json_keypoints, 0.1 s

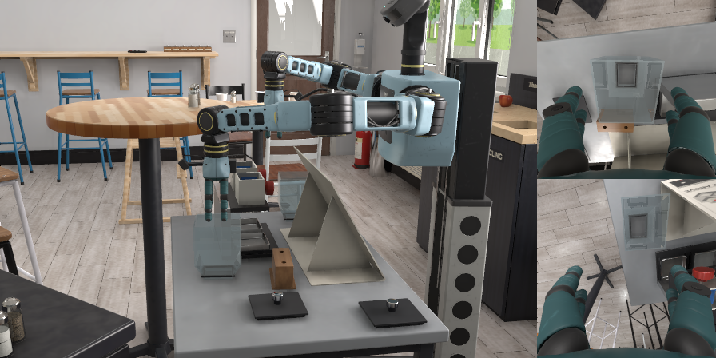R 428 -270 287, 0 0 -100, 0 100 0, 112, tips 19 -66 131, 19 66 131, -19 66 131, -19 -66 131. L 567 230 181, 0 0 -100, 7 -100 0, 112, tips 18 66 131, 19 -66 131, -19 -66 131, -19 66 131. Base. Camera 425 1644 633, 1 -97 -26, -100 -1 1
{"right": {"points": [428.2, -270.1, 406.5, 428.5, -336.2, 286.6, 428.2, -204.5, 286.4], "thumb": [18.7, -66.0, 131.3], "index": [18.6, 66.2, 130.9], "middle": [-18.6, 66.2, 131.1], "ring": [-18.6, -66.0, 131.0]}, "left": {"points": [567.4, 229.5, 301.4, 572.3, 163.9, 181.3, 562.5, 295.3, 181.4], "thumb": [18.4, 66.2, 130.9], "index": [18.6, -66.2, 131.0], "middle": [-18.6, -66.3, 130.9], "ring": [-18.6, 66.3, 130.8]}, "base": [0.0, 0.0, 0.000]}

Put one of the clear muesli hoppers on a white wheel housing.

{"right": {"points": [428.2, -270.3, 406.5, 428.5, -336.4, 286.6, 428.2, -204.7, 286.4], "thumb": [18.7, -65.3, 131.1], "index": [18.6, 66.5, 131.0], "middle": [-18.6, 66.0, 131.2], "ring": [-18.6, -65.9, 131.0]}, "left": {"points": [565.6, 227.8, 277.0, 570.2, 162.2, 157.0, 561.0, 293.6, 157.1], "thumb": [18.4, 65.5, 130.9], "index": [18.6, -66.2, 131.1], "middle": [-18.6, -66.2, 130.9], "ring": [-18.6, 66.2, 130.9]}, "base": [0.0, 0.1, 0.000]}
